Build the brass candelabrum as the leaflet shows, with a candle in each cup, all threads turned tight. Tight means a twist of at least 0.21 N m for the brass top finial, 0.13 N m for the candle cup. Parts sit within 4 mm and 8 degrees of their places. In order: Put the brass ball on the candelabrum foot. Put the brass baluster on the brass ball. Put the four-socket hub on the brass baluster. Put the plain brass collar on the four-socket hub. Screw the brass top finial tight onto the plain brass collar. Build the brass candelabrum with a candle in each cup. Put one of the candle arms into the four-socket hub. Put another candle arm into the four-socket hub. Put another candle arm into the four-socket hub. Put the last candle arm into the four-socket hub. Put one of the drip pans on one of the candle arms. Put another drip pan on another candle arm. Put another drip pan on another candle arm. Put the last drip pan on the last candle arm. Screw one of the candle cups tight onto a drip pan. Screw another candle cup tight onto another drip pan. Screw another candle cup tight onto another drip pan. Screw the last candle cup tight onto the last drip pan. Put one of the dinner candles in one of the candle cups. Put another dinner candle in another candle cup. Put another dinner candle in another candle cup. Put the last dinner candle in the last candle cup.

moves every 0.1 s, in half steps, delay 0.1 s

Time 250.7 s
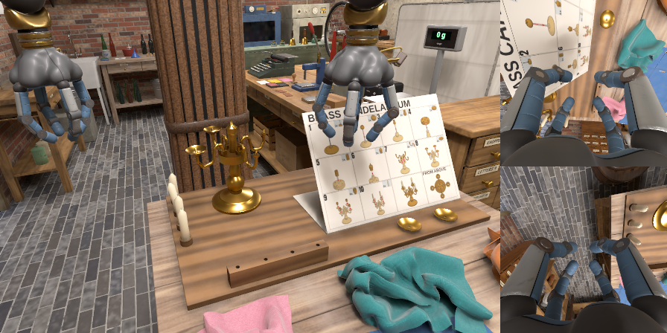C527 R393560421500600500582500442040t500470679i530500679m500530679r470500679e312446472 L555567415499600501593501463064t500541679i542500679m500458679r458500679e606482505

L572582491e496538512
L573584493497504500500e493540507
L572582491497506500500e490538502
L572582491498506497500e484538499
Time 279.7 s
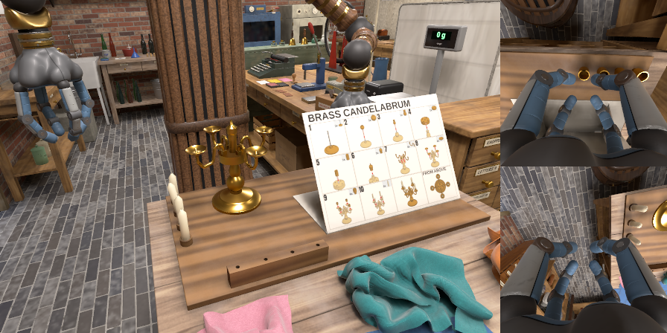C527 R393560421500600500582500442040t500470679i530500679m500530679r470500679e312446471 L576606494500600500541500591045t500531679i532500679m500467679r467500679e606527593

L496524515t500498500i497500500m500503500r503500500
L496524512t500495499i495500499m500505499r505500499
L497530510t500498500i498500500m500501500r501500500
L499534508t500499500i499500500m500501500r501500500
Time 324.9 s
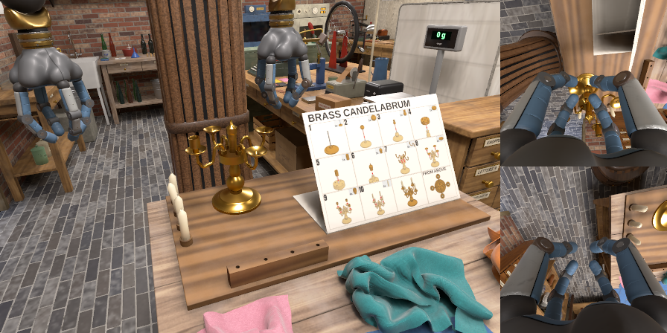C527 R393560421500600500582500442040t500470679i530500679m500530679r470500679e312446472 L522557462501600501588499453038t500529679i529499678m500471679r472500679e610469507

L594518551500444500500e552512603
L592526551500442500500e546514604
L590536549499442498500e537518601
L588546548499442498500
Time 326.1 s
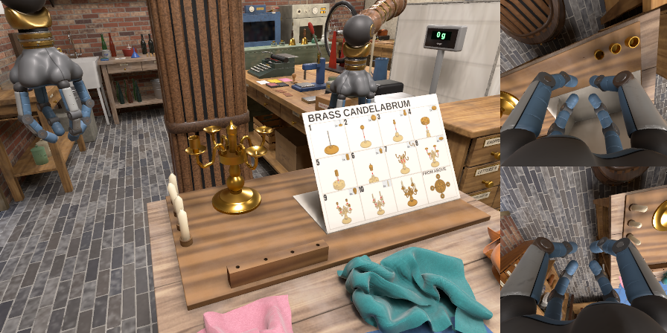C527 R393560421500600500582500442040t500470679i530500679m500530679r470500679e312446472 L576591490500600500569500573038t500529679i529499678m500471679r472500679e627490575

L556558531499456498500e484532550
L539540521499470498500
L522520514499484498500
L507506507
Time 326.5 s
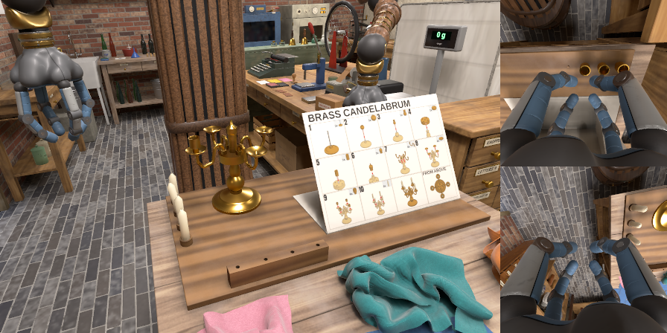C527 R393560421500600500582500442040t500470679i530500679m500530679r470500679e312446472 L587602496500600500545500589038t500529679i529499678m500471679r472500679e623498587

L500500503500498500500
hold
hold
hold
hold
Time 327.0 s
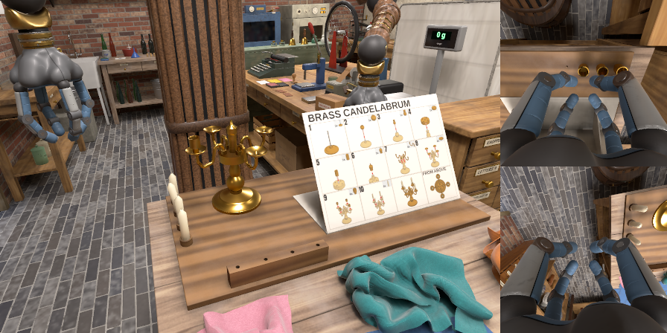C527 R393560421500600500582500442040t500470679i530500679m500530679r470500679e312446471 L588603496500600500543500590038t500529679i529499678m500471679r472500679e623498589

hold
L497498500
hold
hold
hold
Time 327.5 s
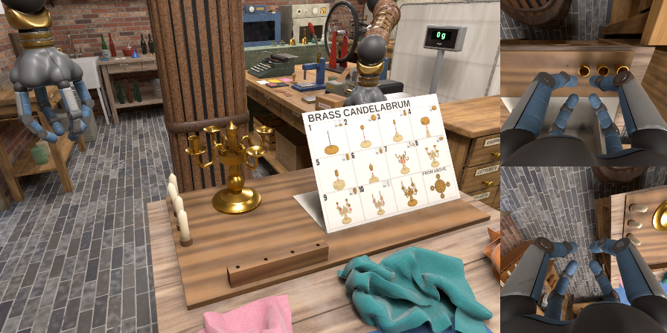C527 R393560421500600500582500442040t500470679i530500679m500530679r470500679e312446471 L587603496500600500544500590038t500529679i529499678m500471679r472500679e623498588

L496524515
L491548526
L490556524
L494550516
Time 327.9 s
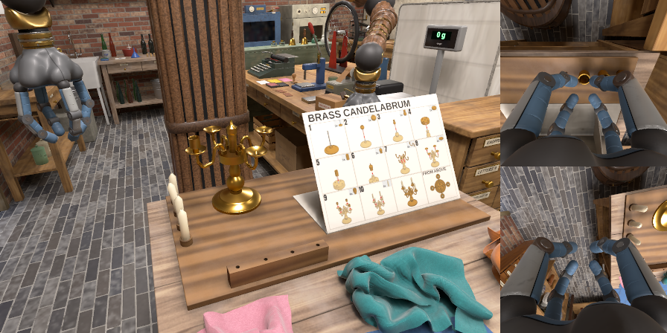C527 R393560421500600500582500442040t500470679i530500679m500530679r470500679e312446471 L586610499500600500543500590038t500529679i529499678m500471679r472500679e622501590

L497542510
L501530504
L500516503
hold
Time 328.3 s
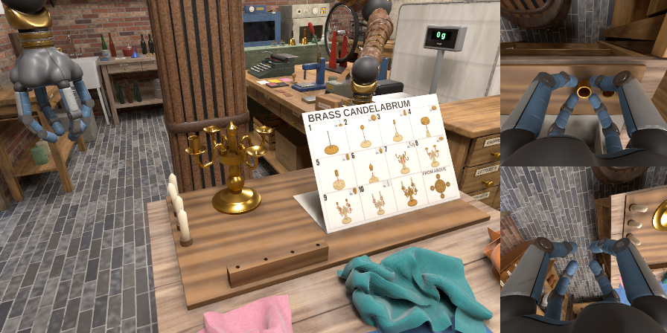C527 R393560421500600500582500442040t500470679i530500679m500530679r470500679e312446471 L586618501500600500544500590038t500529679i529499678m500471679r472500679e619506590

hold
hold
Lt500496500i496501500m500505500r505500500
hold
Lt500496500m500505500r505500500
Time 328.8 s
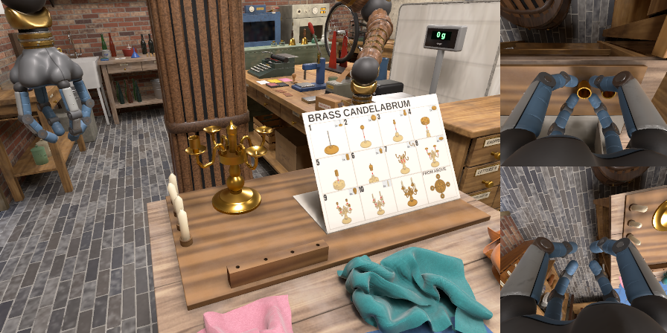C527 R393560421500600500582500442040t500470679i530500679m500530679r470500679e312446471 L586618501500600500544500590035t500527679i527500678m500473679r473500679e619506590

Lt500496500i496500500m500505500r505500500
Lt500496500i496500500m500505500r505500500
Lt500496500i496500500m500505500r505500500
Lt500501500i496500500m500506499r503500499
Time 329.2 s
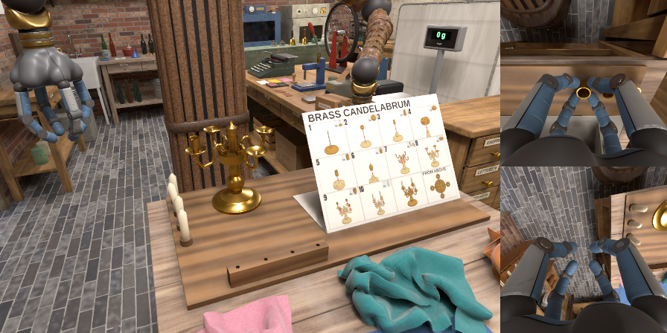C527 R393560421500600500582500442040t500470679i530500679m500530679r470500679e312446471 L586618501500600500544500590025t500523679i523500679m500478679r478500679e619506590

Lt500499499i498500499m500503498r504500498
L498500501t500494497i493500496m500508495r509500495
Lt500490495i488499493m500513493r514499493
Lt500492497i490499495m500510495r511500495
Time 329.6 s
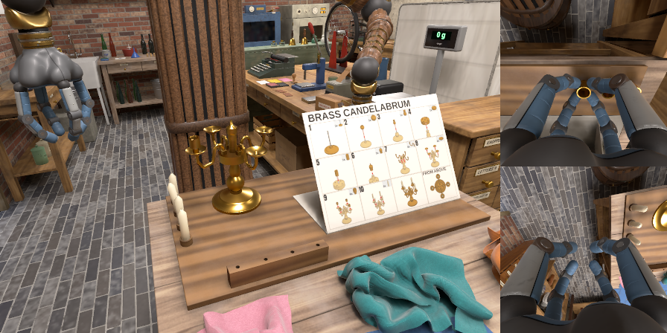C527 R393560421500600500582500442040t500470679i530500679m500530679r470500679e312446471 L585618500500600500544500590023t500522678i522501678m500480679r480500679e619506590

Lt500493497r511500495
Li491500496
hold
hold
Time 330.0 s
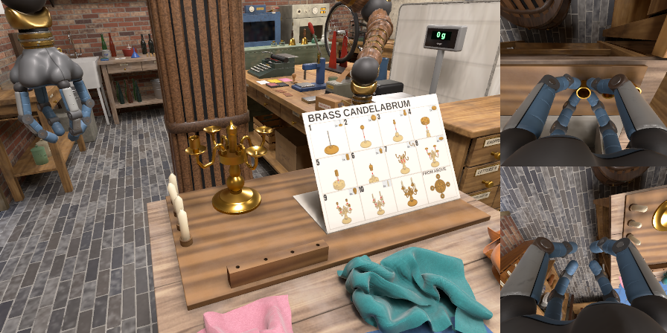C527 R393560421500600500582500442040t500470679i530500679m500530679r470500679e312446471 L586618500500600500544500590022t500522679i521500678m500480679r480500679e619506590

L497470502
L490442500500498500500
L464436494500488500500
L436444486499476498500t500492496i489500494m500511494r512500494
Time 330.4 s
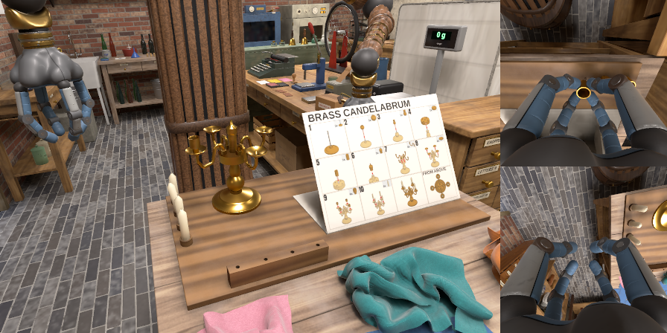C527 R393560421500600500582500442040t500470679i530500679m500530679r470500679e312446471 L584610500500600500542500591022t500522679i522500678m500480679r480500679e620504591

L417454480499468498500t500491495i488500493m500513493r513500492
L408462477500464500500t500490495i486500493m500514493r515500492
L407462475500462500500i487500493
L406458478500464500500
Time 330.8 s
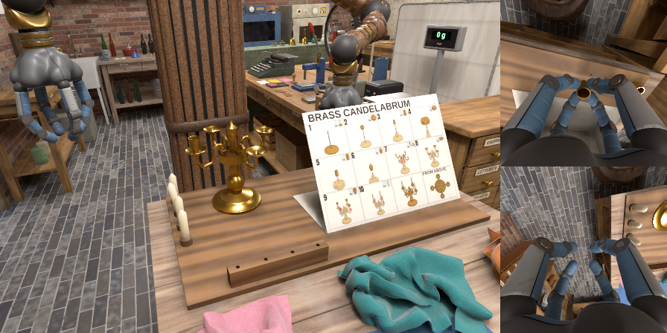C527 R393560421500600500582500442040t500470679i530500679m500530679r470500679e312446471 L566600495501600499518501598022t500521678i521500678m500480679r480500679e617511586

L409456478499464498500
L410456480499464498500
L410456480498464501500e463552430
L409454478498464501500e482520408
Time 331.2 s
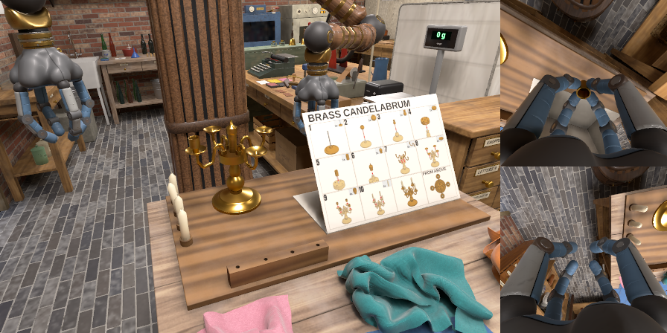C527 R393560421500600500582500442040t500470679i530500679m500530679r470500679e312446471 L546591490502600499490501599022t500521678i521500678m500480679r480500679e610524574

L411454477498462501500e499486384
L412456479498462501500e501468372
L412456479498464501500e495462367
L412454479498464501500e485456364
